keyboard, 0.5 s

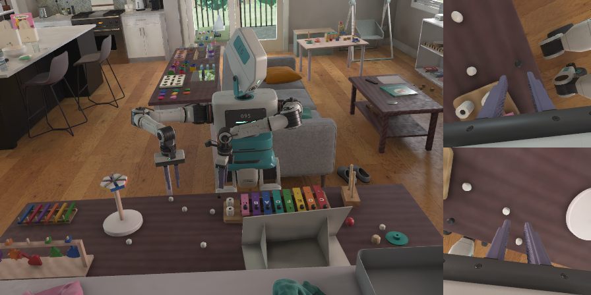R -284 941 1524, 0 100 0, -98 0 -18, 29. L -64 1000 1613, -11 99 3, 26 0 97, 40. Base. Camera 1830, -3 45 89, 100 7 0

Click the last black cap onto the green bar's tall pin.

L> a17 f29 w11 j1
